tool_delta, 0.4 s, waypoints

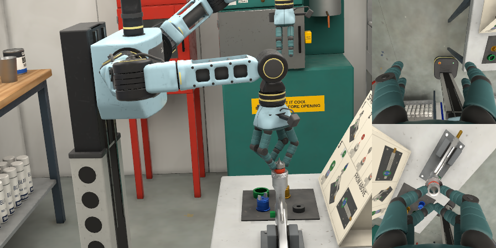R 167 487 1344, 0 100 0, -89 0 -46, 19, tips 18 -18 131, 19 17 131, -19 6 126, -19 -6 126. L 299 349 2010, 0 100 0, -17 0 -98, 112, tips 19 66 131, 19 -66 131, -19 -66 131, -19 66 131. Base. Camera 693, -2 28 96, 100 7 0

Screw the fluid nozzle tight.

R511483500500499631485t500513495i500480492m500493496r500507496 L500500500 B500500500
